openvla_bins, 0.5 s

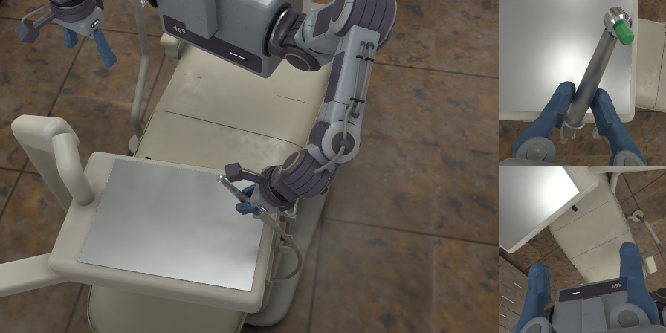R -274 -201 930, 2 53 85, -85 -44 29, 72. L -5 62 995, -52 28 81, 34 -80 50, 16. Base. Camera 1880, -2 -53 -85

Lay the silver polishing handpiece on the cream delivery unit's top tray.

128 128 128 128 128 128 255 91 128 149 101 189 94 2 128 128 128
